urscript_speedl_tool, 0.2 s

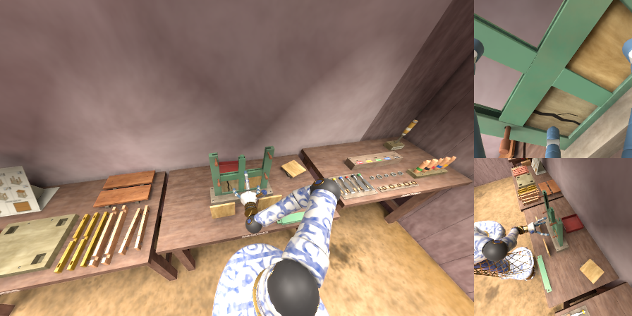R 52 723 560, -9 12 99, 6 99 -12, 142, tips 0 -82 146, 71 41 146, -71 41 146. Base. Head -10 43. Camera 942, 0 68 73, 100 0 0

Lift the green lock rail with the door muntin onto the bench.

speedl(in_tool([-0.026, -0.002, 0.025, 0.68, -0.16, 0.11]), a=5)
rq_move(0)
set_thumb([0.000, 0.000, 0.000])
set_index([0.000, 0.000, 0.000])
set_middle([0.000, 0.000, 0.000])
set_base([0.000, 0.000, 0.00])
set_head([0.00, 0.00])
